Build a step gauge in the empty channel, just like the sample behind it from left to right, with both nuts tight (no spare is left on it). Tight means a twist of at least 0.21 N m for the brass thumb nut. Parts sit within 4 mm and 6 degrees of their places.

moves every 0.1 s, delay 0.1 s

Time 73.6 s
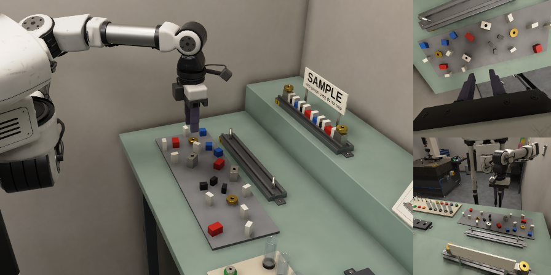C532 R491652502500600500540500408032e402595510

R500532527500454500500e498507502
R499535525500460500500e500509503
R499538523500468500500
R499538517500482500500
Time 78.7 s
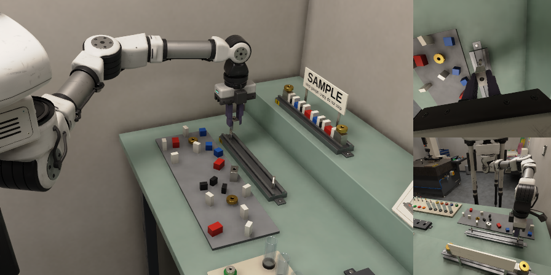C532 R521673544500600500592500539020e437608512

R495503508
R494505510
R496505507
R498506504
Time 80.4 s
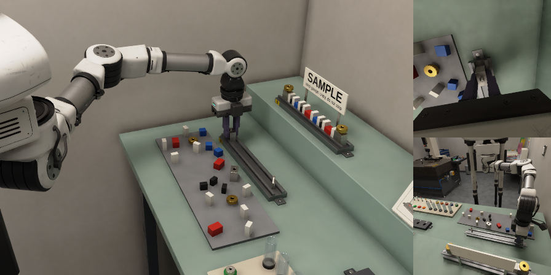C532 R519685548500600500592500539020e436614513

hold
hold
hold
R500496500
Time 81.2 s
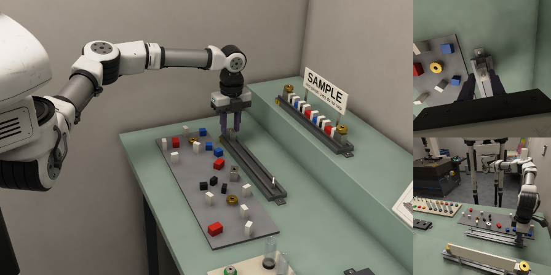C532 R518680547500600500592500539032e435612513

R460487469500499500500
R450496462
R445500459499498501500
R447501460
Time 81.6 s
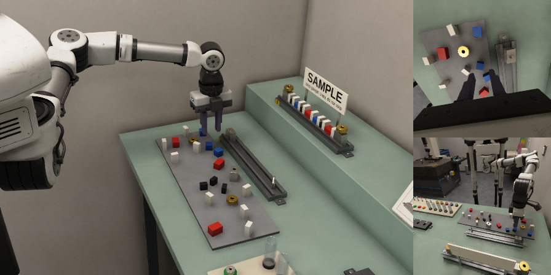C532 R501675534501600501592499540032e417604514

R453502464
R460504470
R468507475
R478509483
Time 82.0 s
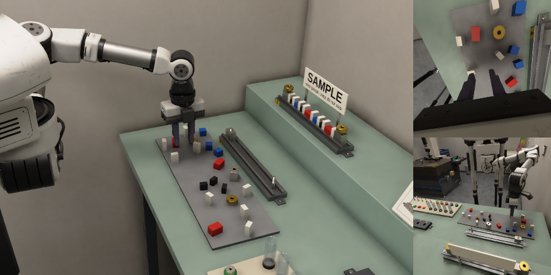C532 R483676520500600501591499541032e397599510

R488511491
R496510497
hold
hold
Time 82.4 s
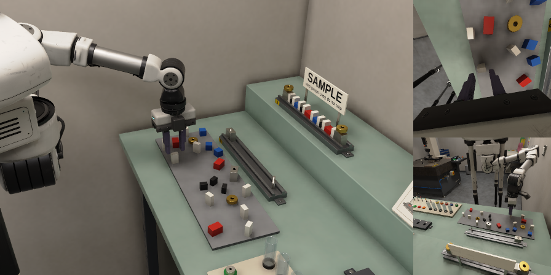C532 R479679517500600500591500541032e391600509

hold
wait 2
R500504500500502500500
R499509500500504500500
R499514500
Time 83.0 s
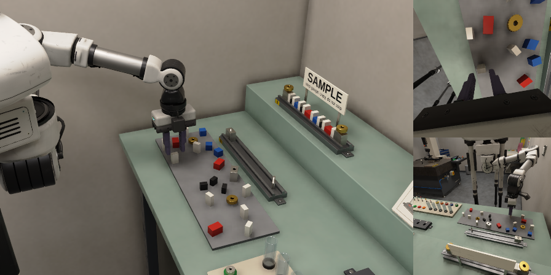C532 R479680517500600500592500539032e391600509

R500516500
R501513500
R500509500
R500504500
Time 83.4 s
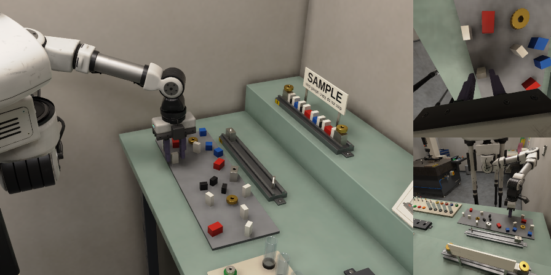C532 R479686517500600500593500537032e392603510

hold
R500500500500501500500
hold
R500500500500500500500
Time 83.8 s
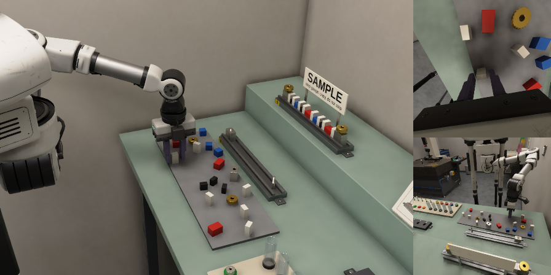C532 R479687517500600500593500537032e392603510

R500500500500500500480
hold
hold
hold
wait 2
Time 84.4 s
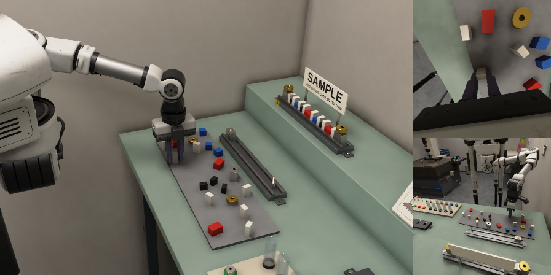C532 R479687517500600500593500537019e392603510

R500496500
R500487500500500500492
R503476501
R507465503e503488497
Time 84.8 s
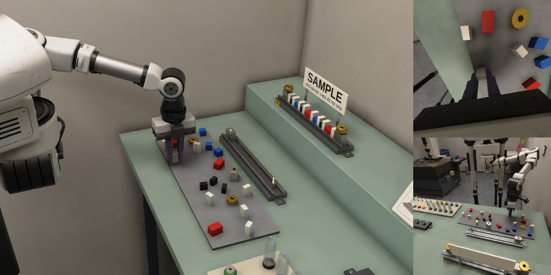C532 R479685517500600500593500537019e392602510

R520466511
R536477520500499500500
R551490528
R559497532
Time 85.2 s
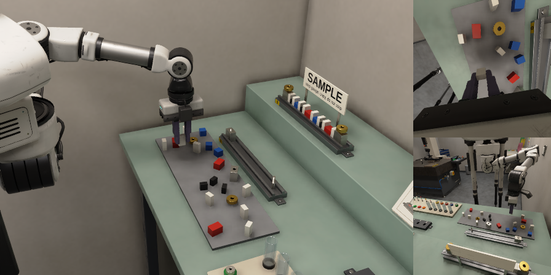C532 R486673521500600500593500537019e398599510

R559499533501499499500
R555499531
R548501527
R540503522
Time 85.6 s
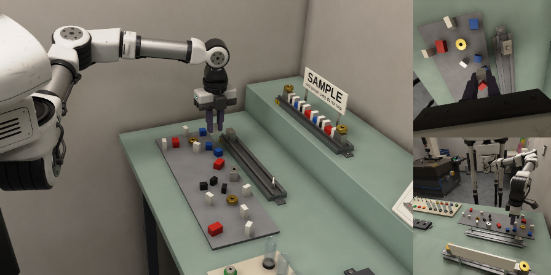C532 R509672534500600499592501538019e422603513

R528505516
R516508509
R506508505
R502504502
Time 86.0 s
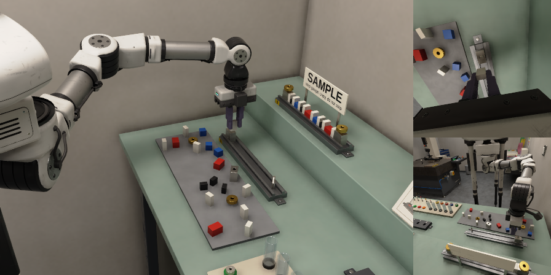C532 R521674541500600500592500538019e436607512

hold
hold
hold
hold
R501506500
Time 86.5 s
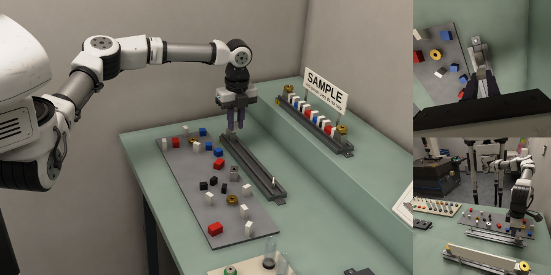C532 R522675541500600500592500538019e436608512

R501513500
R501519500
R500520500
R500517500
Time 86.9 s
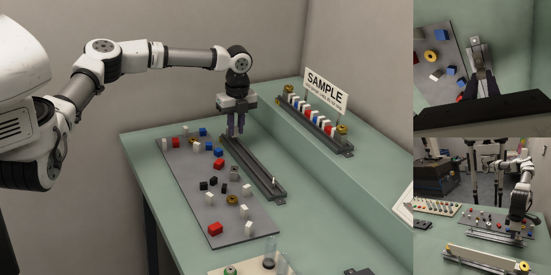C532 R522680541500600500592500538019e437610513

R500513500
R499509501
R499506502
hold
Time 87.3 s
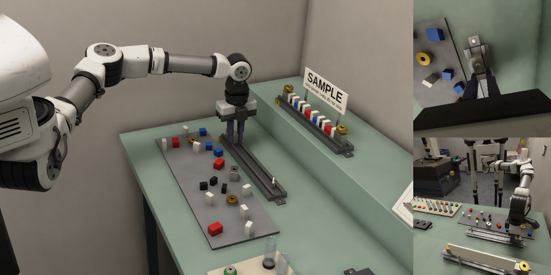C532 R522685541500600500592500538019e437613513

hold
R500501501
hold
hold
R500501501500500500515
R500501501500500500507
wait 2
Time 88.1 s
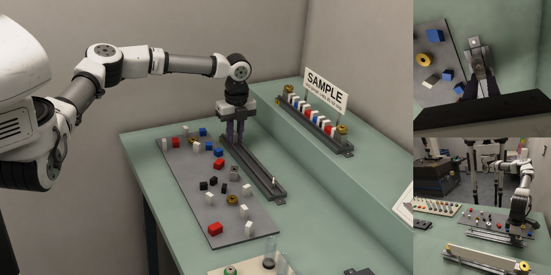C532 R522685542500600500592500538020e437613513

hold
hold
R500496500
R500489500
R497480495
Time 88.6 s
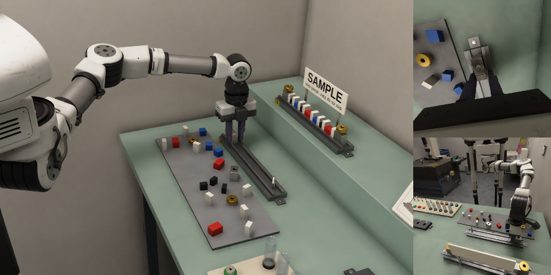C532 R522685542500600500592500538026e437613513

R494474485500501500500
R488477471500502500500
R483486458500503500500
R478495447500504500500
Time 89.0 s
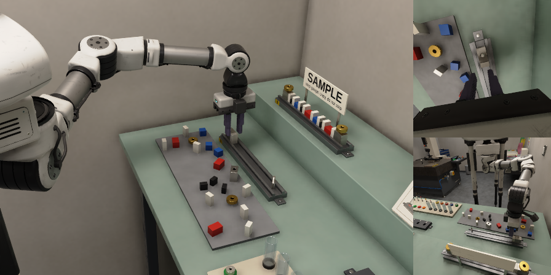C532 R520676536500600500593500537026e433607513

R476500441499505501500e472489500
R475501438499505501500e475492500
R475501438499505501500e479492499
R477501443499504500500e483488497
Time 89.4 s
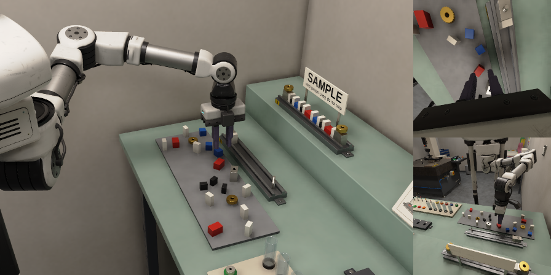C532 R510675514500600501595500531026e421602513

R480502450499503500500e488490497
R483504459499502500500e493494498
R486507466e497498499
R490509476
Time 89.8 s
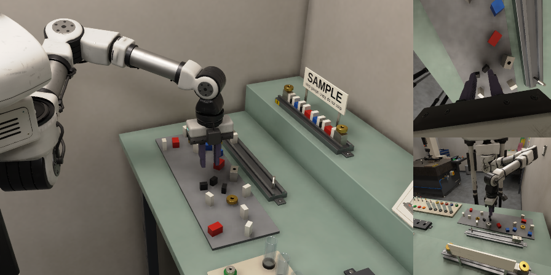C532 R502675493501600501596499527026e416598512

R495511487
R498509496
hold
R500501500
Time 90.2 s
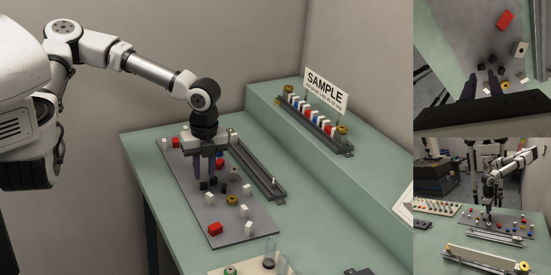C532 R500679487500600500596499527026e415598512

hold
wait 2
R500505500500502500500
R500510500500504500500
R500515499
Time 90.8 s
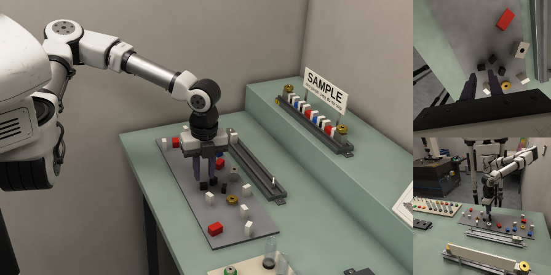C532 R500680487501600500597500526026e416599512

R500517500
R500515500
R500510500
hold
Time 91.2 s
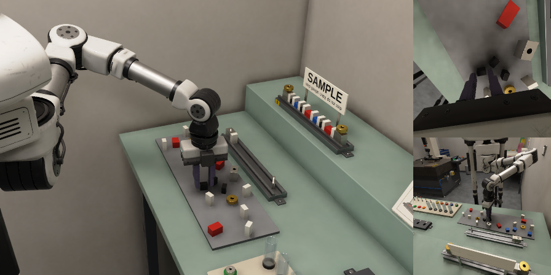C532 R500686486500600500597500523026e417602513

hold
hold
R500500500500500500485
hold
hold
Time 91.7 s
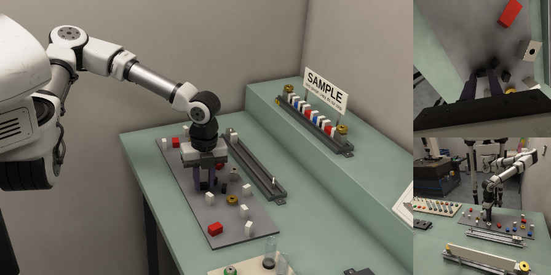C532 R500687486500600500597500523026e417602513

hold
hold
hold
R500496500
R500489500
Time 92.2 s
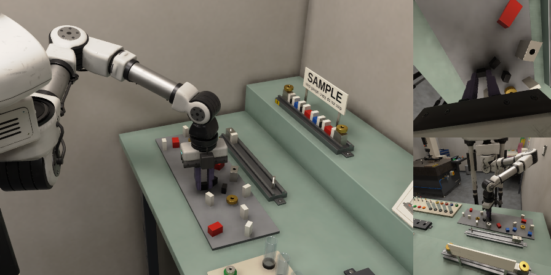C532 R500687486500600500597500523019e417602513

R501478502
R503467505
R508466516500499501500
R514476531500497501500
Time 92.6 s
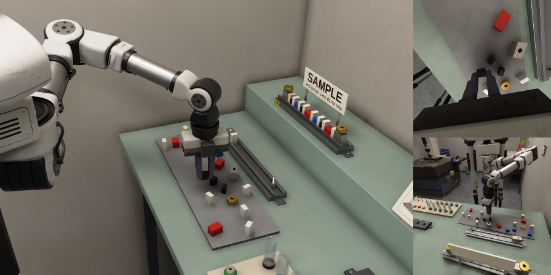C532 R500677488501600500597499523019e416598512

R521489546500495500500
R526496555500493499500
R528499559500493499500
R528499561501493500500
